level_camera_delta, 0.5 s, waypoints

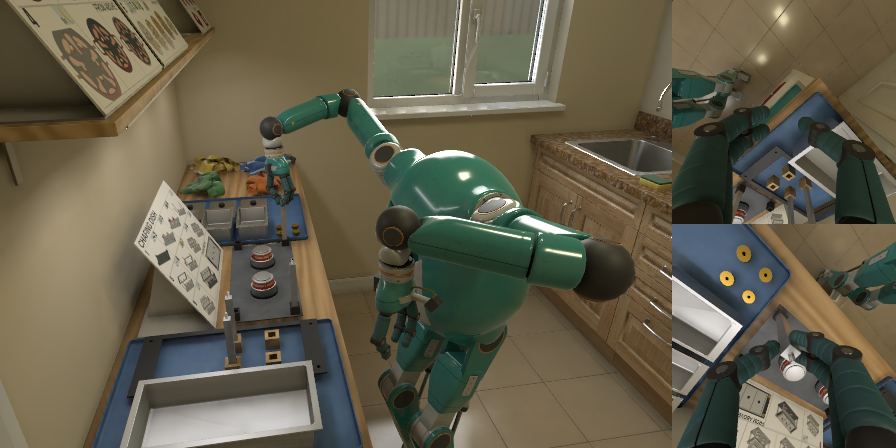R -185 605 1438, 7 99 -7, 81 -10 -58, 9, tips 0 -13 145, 12 14 146, -12 14 146. L 97 576 692, 1 100 -1, -62 0 -78, 31, tips 0 25 145, 12 -24 147, -12 -24 147. Base. Camera 775, -1 43 90, 100 1 0

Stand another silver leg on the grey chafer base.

R499511500500500500491t500508496i500493497m500494498 L500500500500500500499t500500500i500500500m500500500 B500500500
